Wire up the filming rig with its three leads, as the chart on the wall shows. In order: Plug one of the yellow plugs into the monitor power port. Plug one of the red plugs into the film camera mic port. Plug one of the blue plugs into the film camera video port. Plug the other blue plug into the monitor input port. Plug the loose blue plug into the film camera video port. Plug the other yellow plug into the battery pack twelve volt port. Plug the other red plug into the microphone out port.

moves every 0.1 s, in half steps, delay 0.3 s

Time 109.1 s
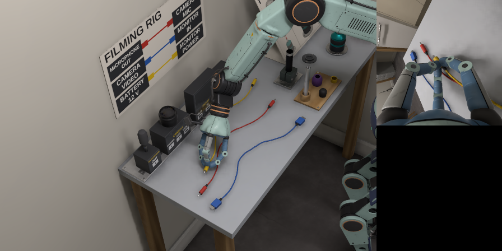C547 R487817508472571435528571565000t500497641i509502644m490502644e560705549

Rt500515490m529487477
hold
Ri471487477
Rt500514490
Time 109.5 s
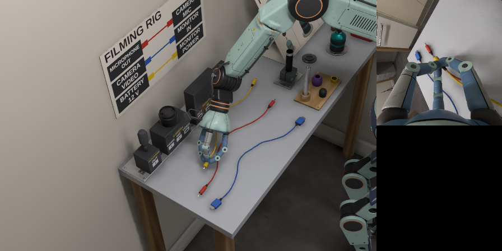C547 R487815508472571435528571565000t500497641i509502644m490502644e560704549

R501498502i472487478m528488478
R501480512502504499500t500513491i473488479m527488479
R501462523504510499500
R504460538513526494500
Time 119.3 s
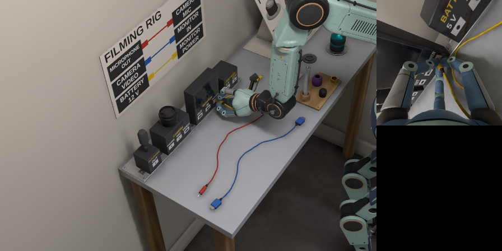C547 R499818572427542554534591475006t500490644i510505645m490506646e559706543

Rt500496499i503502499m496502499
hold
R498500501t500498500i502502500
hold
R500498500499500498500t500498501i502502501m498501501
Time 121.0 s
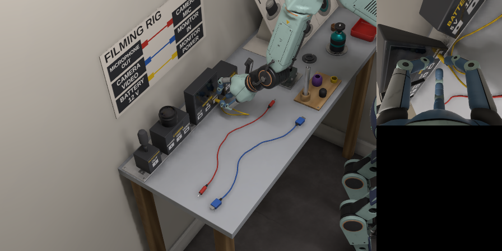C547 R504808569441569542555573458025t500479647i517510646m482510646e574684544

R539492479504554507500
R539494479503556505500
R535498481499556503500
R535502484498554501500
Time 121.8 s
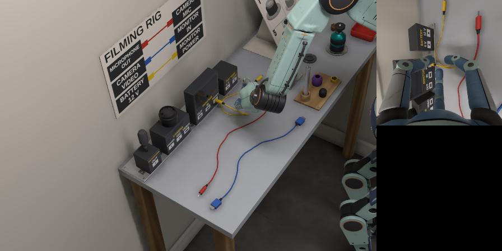C547 R522804560487565575500575434026t500479647i518510647m482511646e572688529

R524510500492554496500
R522514504491550494500
R522522511493540493500
R523524516494528492500
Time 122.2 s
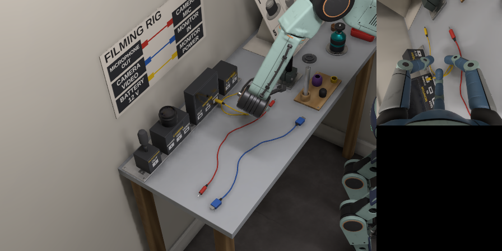C547 R529805559518569570474572435026t500479647i518510647m482511646e568693531

R515516512497516495500
hold
hold
R500500500
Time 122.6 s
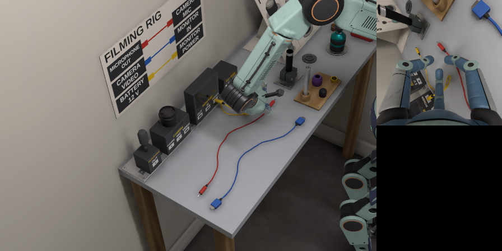C547 R534810561537571560463571440026t500479647i518510647m482511646e564698535

R502504506
R512528525500506500500
R525552544500510500500t500504500i497498500m503498500
R526552545500506500500t500508497i490494495m509495496
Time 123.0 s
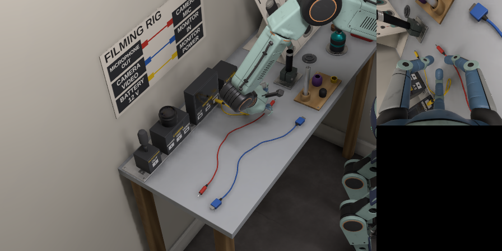C547 R534810562537571560463571440026t500479647i518510647m482511646e564698535

R524540535t500503500i497499500m503498500
R516528520500500500500t500509496i488493494m511494495
R510522510t500501502i500500502m500500502
R503514505t500502501i499499501m501499501
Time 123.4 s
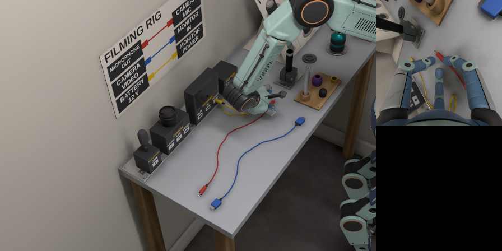C547 R540821571540571558460571442014t500484645i512507645m487508645e561703540

Rt500500502i504504502m496504502
R501504502t500503498i496500498m504499498
Rt500513493i482492489m517492490
R500504500t500522486i471485478m529485479
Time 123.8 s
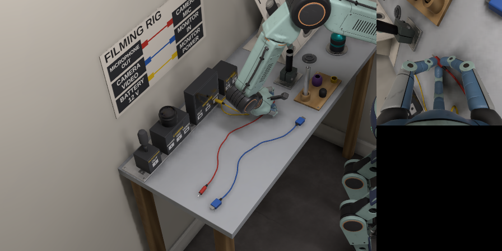C547 R540823572540571558460571442011t500487646i512505646m487506645e560705541

Rt500522484i468484472m532484473
Rt500519486i469486474
R500504500
Rt500517488
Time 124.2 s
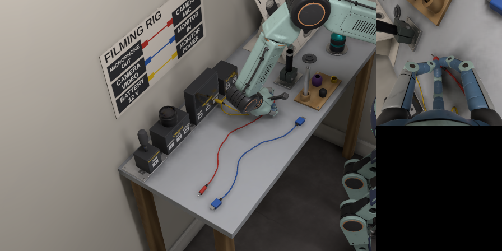C547 R541824572540571558460571442001t500495642i510501644m490502644e560705541

R500502500
R500490500
R500474500
R500460500
R500456500
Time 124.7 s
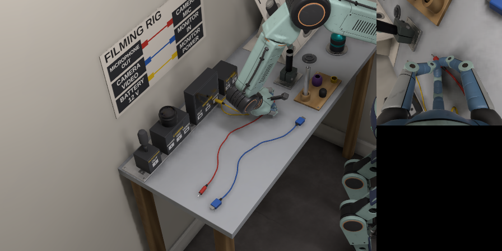C547 R541823572540571558460571442000t500495641i510501644m490502644e560704541

R500470500
hold
hold
hold
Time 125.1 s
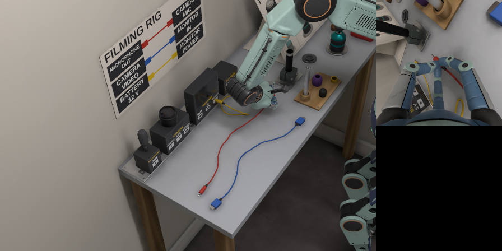C547 R541815572540571558460571441000t500495641i510501644m490502644e563698542

R489480491501498504500
R475462478498490508500
R461466461496472508500
R448476448494454506500
R442486443497444502500
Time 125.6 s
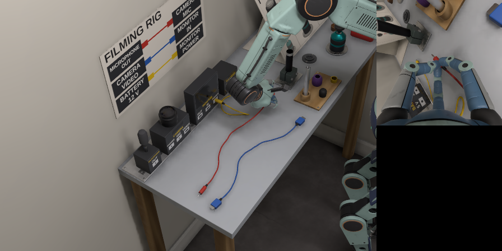C547 R538811570536572559460569440000t500495641i510501644m490502644e565695540

R439494442497440502500
R439500445497442499500
R439502445497442499500
R435504443497440499500
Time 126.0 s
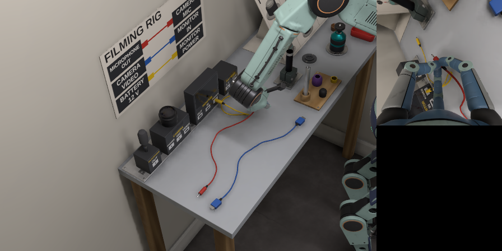C547 R527808559513575565481567428000t500496641i510501644m490502644e569691532

R432506442500442500500
R429510442502442499500
R427512443502442499500
R424514441503440498500
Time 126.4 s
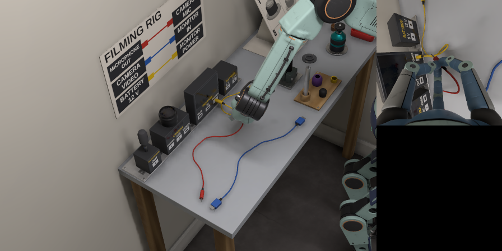C547 R512808547484576564515565426000t500496641i510501644m490501644e570692526

R420516443504442499500
R414520447506446501500
R413522457505454504500
R425522476502472506500
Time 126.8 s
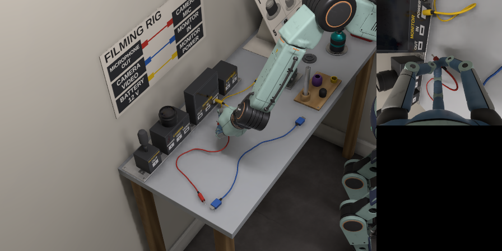C547 R495811533460574553546567441000t500496641i510501644m490501644e568696522

R443518495500492507500
R469510504499500506500
hold
hold
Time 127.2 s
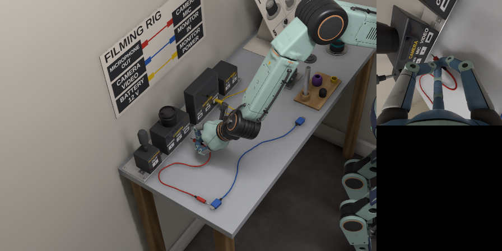C547 R476815525445572543558570458000t500496641i509501644m490501644e563705521

hold
hold
hold
hold
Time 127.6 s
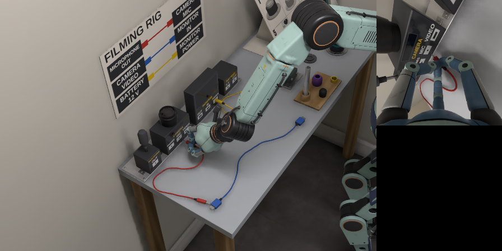C547 R475816526444571543557570457000t500496641i509501644m490501644e562706521

hold
R490498507499500498500
R482498512496498498500
R485498513496498498500
R488498511
R488500508
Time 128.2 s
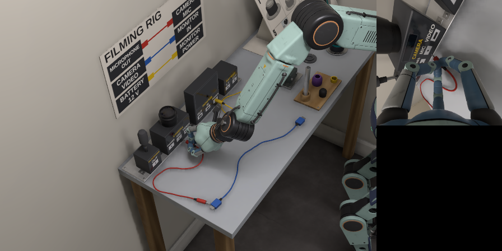C547 R473816527445572542558569457000t500496641i509501644m490501644e562706522

R490500507
R493500504
hold
hold
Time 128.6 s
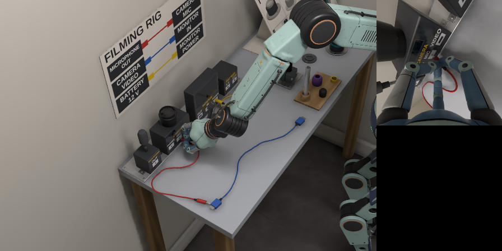C547 R471816529445573541558569456000t500497641i509501644m490502644e561707524

R495500503
R493500507
R491500508
R492500506
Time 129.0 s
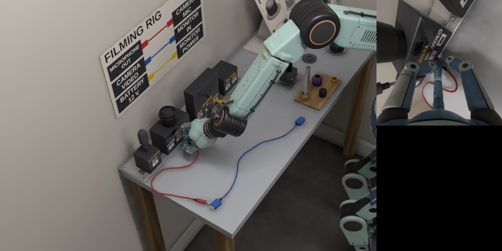C547 R471815529445573541558569456000t500497641i509501644m490502644e561707524

R490500507
R490500510
hold
hold
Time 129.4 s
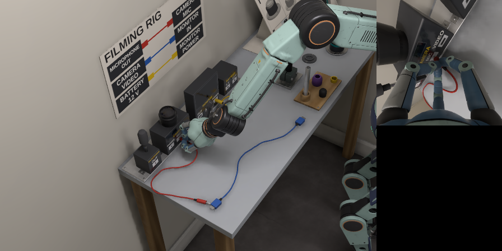C547 R470815529445573541558568456000t500497640i509502644m490502644e561707524

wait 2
R495500503t500512492i472487477m527488478
R498500501504500502500t500501499i485494490m515495491
R501504502510500510500t500488505i501504500m499504500
R501510502516500520500t500483506i508508503m493508503
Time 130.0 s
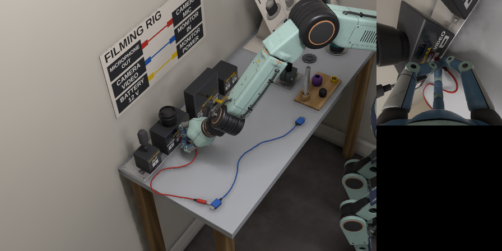C547 R469815530445573541559568456000t500498640i509502644m490502644e561707524

R502512499521500527500m491509503
R502512496522500529500i508507503m491509504
R502510496521500527500i504503501m495504502
R503510498520498525500i501501500m499500500
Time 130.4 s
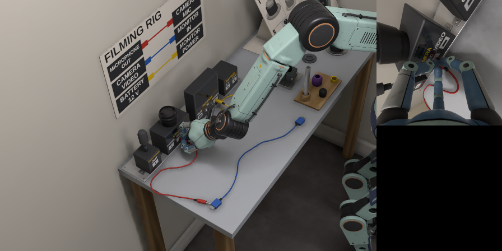C547 R469816530438563546551577462013t500485645i513506645m487506645e560711521

R502506499511498517500m502498499
hold
hold
Rt500505500i495497500m504497500
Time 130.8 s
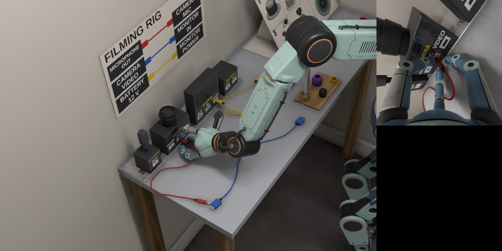C547 R470818530428543553535590475026t500480647i518510647m481511647e558718517

hold
Rt500505500i495497500m504498500
Rt500505500i495497500m505498500
Rt500504500m505498500
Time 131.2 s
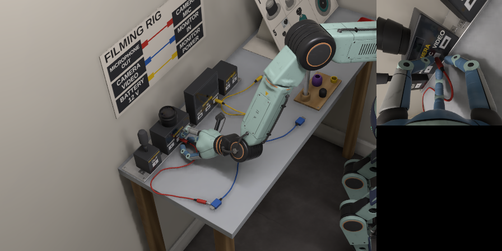C547 R470818529427542553534591475020t500482647i516509647m484509647e558719517

Rt500508496i489494494m510494494
Rt500517490i479488484m520488485
Rt500518488i477487482m522487483
Rt500515491i481489487m517491488
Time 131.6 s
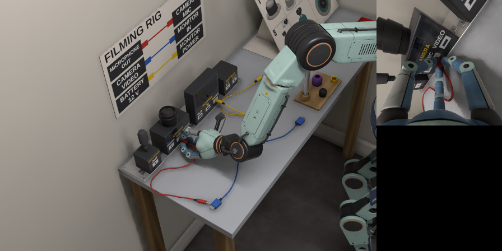C547 R470818529427542554534591475010t500487647i511506647m489507647e558719517

Rt500519488i476486481m523488483
Rt500524484i471483474m528485476
Rt500526482i468482471m530483473
hold
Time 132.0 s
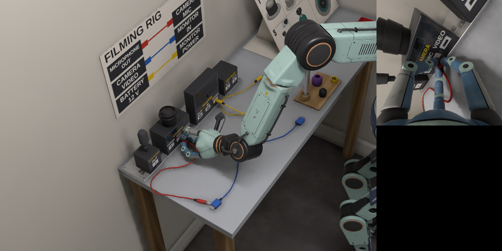C547 R469818530427542554534591475007t500488645i510505646m490505645e558719517

R502502499500500500500m530484474
Rt500525483
hold
R497500502
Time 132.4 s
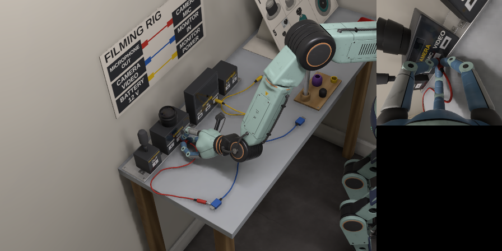C547 R469818530427542554534591475006t500489645i510505645m490505645e558719517

R493502504
R488502508
R485500513
R481500515
R480500516t500523485i469480471m530482473
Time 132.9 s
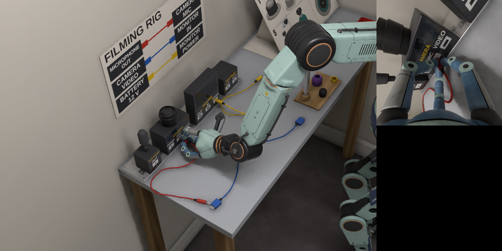C547 R469818530427542554534591475006t500490644i509506645m491506645e558719517

hold
hold
hold
R495502503
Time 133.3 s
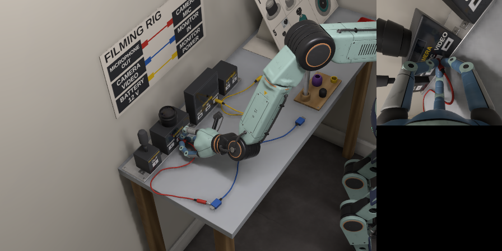C547 R468817531427542553534591475006t500491643i510507645m491506644e558719518

R500502500
R500502500
Rt500524484i468481471
hold
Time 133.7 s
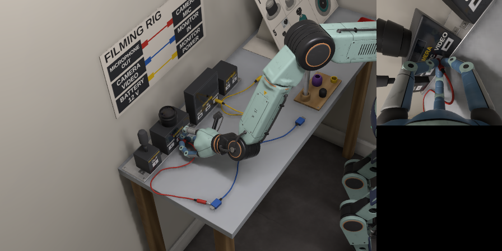C547 R468817531427542554534591475006t500490644i510506645m491506645e558719518

hold
Rt500513493i482489488m517490489
Rt500499500i500499500m501500500
Rt500498500i502501500m498501500
Rt500496500i503502500m497502500
hold
Rm498501500
hold
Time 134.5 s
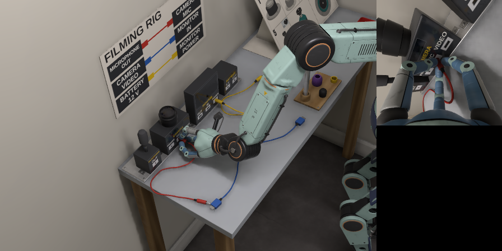C547 R468818530427542554534591475011t500487644i512507646m489507645e558719518

hold
R500494500496500493500t500499500i502501500m498501500
R502486499489502483500t500497501i503501500m497502501
R503480501482502476500
R503480498479500473500t500497502m498501501
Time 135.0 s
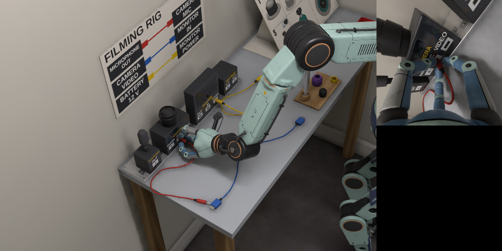C547 R468818531427543553535590475015t500485644i513508646m487508645e558718518

R503480498479500473500t500497502i501501501
R501480497478502471500t500498501
R509476492483496475500t500491500i507504500m493504500
R523468480489488483500t500490500
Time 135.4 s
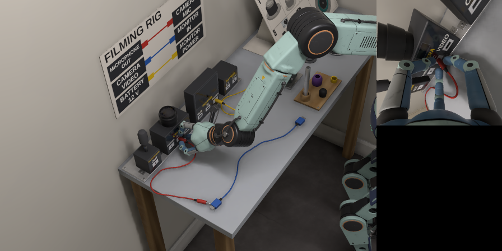C547 R469814530438564546551577462021t500482646i516509646m484509646e561708522

R533466470493474486500t500493500
R537474465492458484500t500498500i503501500
R537482465489448481500t500501500
R537490465489444483500
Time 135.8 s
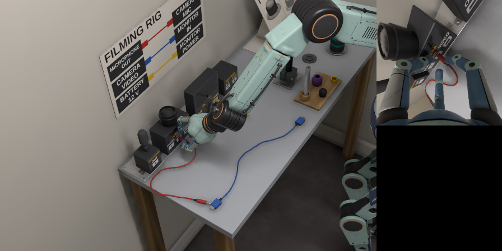C547 R473808526444576534566565462036t500473646i522513646m478513646e565698525

R539494464489442488500
R539498464493440493500
R535500466493440497500
R532504466493442500500
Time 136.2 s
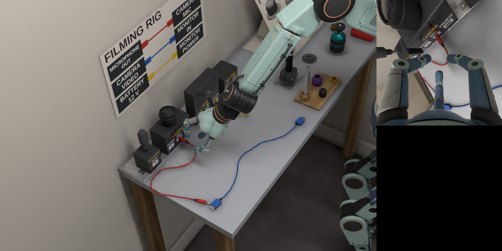C547 R481805518445583509582556485037t500473646i523513646m477513646e571688531

R531504467492446503500
R531506467493448507500
R530508465491450511500
R528510467487452513500
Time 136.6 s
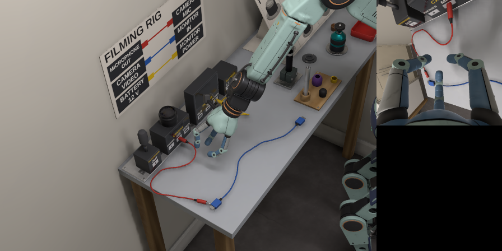C547 R488805510448583482581555519037t500474646i523513646m477513646e573685535

R529512464485454517500
R526514460483456521500
R526516456482458524500
R524520453482460527500
